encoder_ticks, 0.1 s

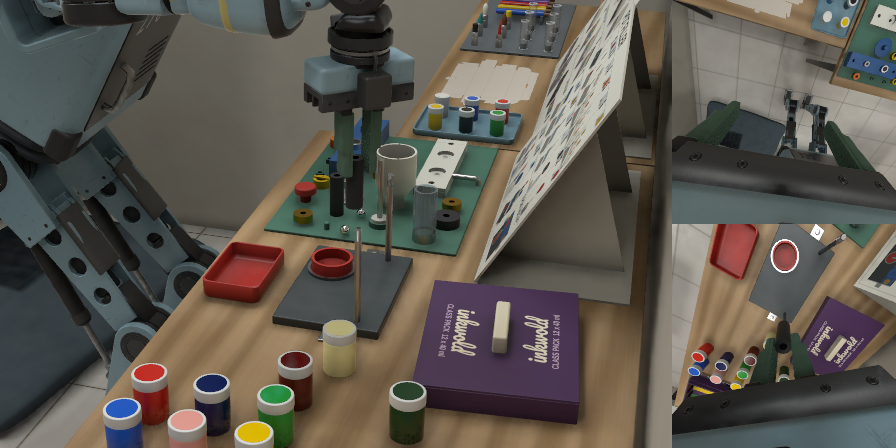R joints 139 56 -108 59 -81 96 -131, 572 -538 208, -1 -2 -100, 75 67 -2, 19. L joints 151 54 -80 119 127 -111 74, 353 238 356, 0 0 -100, 0 -100 0, 110. Torso joints 385. Camera 849 -1649 703, -23 86 -45, 96 26 1
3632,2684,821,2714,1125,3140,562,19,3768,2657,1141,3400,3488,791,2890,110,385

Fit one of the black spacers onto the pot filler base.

3617,2664,799,2649,1133,3116,513,9,3766,2658,1140,3401,3487,792,2890,110,386
